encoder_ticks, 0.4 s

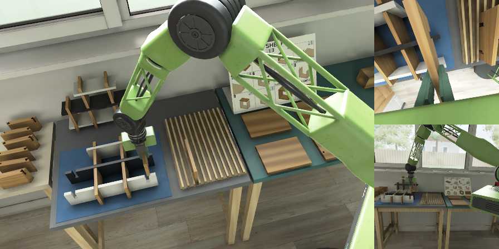R joints -9 52 100 -1 29 54, 881 132 154, 0 0 -100, -70 -72 0, 11. Torso joints 783. Base. Camera 340 558 1099, 39 -51 -76, -84 -54 -7
1943,2635,3180,2042,2378,2660,11,783,0,0,2048

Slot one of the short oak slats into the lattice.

1934,2652,3179,2045,2362,2666,0,783,0,0,2048
